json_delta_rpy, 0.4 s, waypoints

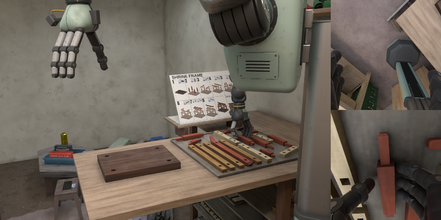R 241 -616 31, -11 9 -99, -65 -76 0, 33, tips 0 -26 145, 23 24 146, 0 24 146, -23 24 146. L 429 314 486, 0 0 -100, 0 -100 0, 126, tips 0 76 145, 23 -74 147, 0 -74 147, -23 -74 147. Base. Camera -80 901 559, 43 -87 -24, -90 -44 -3

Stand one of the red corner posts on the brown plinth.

{"right": {"position": {"x": 0.4, "y": -0.3, "z": 0.4}, "rotation": {"roll": -0.1, "pitch": -0.1, "yaw": 0.0}, "grip": 0.16, "thumb": {"thumb_x": 0.0, "thumb_y": 8.1, "thumb_z": 0.0}, "index": {"index_x": 0.0, "index_y": -5.0, "index_z": 0.0}, "middle": {"middle_x": 0.0, "middle_y": -5.0, "middle_z": 0.0}, "ring": {"ring_x": 0.0, "ring_y": -5.0, "ring_z": 0.0}}, "left": {"position": {"x": 0.0, "y": -0.2, "z": 0.0}, "rotation": {"roll": -0.1, "pitch": 0.0, "yaw": 0.0}}, "base": {"forward": 0.1, "left": 0.0, "turn_left": 0.0}}
